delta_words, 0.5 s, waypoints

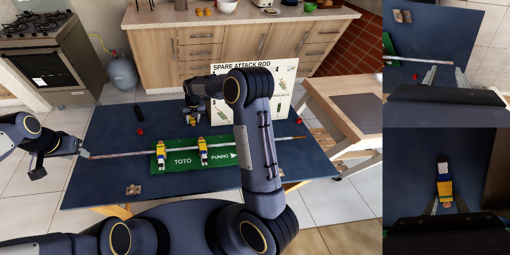R 8 635 521, 0 100 0, 98 0 18, 43. L -399 497 249, -2 98 21, -99 0 -12, 46. Base. Camera 637, 0 80 60, 100 0 0

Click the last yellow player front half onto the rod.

R up 2 ccw 1 close 43 L right 0 B500501500
